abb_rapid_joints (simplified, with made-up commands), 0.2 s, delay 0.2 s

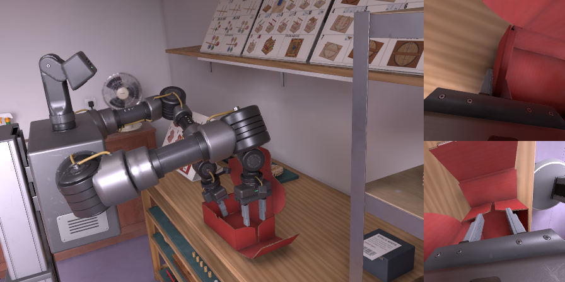R joints 104 13 -115 92 -68 13 73, 544 -122 94, 0 0 -100, -100 -10 0, 49. L joints 98 10 -122 103 -61 -15 7, 532 108 18, 28 3 -96, 9 -100 0, 10. Torso joints 690. Base. Camera 38 -1128 720, 34 89 -30, 92 -38 -9
T_ROB_R: MoveAbsJ [104.1,13.1,-114.6,91.8,-68.3,13.2,72.7], v10, fine, tool0;
T_ROB_R: g_MoveTo 48.8;
T_ROB_L: MoveAbsJ [98.3,9.8,-121.8,103.5,-60.7,-14.8,7.3], v10, fine, tool0;
T_ROB_L: g_MoveTo 9.5;
Set_torso [689.7];
Set_base [0.0,0.0,0.0];

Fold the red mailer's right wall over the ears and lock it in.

T_ROB_R: MoveAbsJ [110.4,18.6,-119.2,101.5,-66.8,7.9,53.8], v200, fine, tool0;
T_ROB_R: g_MoveTo 13.6;
T_ROB_L: MoveAbsJ [97.4,9.4,-122.7,103.6,-60.2,-18.6,7.8], v20, fine, tool0;
T_ROB_L: g_MoveTo 8.1;
